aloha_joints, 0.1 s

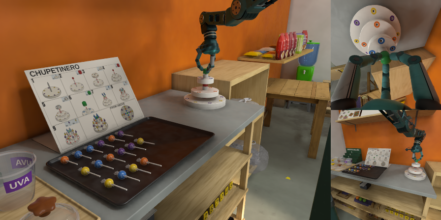R joints 8 58 31 3 -113 8, 639 -77 1004, 27 -8 -96, 93 -25 28, 22, tips 0 -19 151, 17 10 151, -16 9 151. Torso joints 802. Base. Camera -361 793 1237, 80 -50 -33, -53 -85 -1
[0.134, 1.008, 0.550, 0.047, -1.970, 0.140, 0.15, 0.000, -0.019, 0.151, 0.017, 0.010, 0.151, -0.016, 0.009, 0.151, 0.802, 0.000, 0.000, 0.000]

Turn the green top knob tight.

[0.141, 1.007, 0.552, 0.243, -1.898, 0.641, 0.05, 0.000, -0.007, 0.145, 0.001, 0.001, 0.143, -0.001, 0.000, 0.142, 0.802, 0.000, 0.000, 0.000]
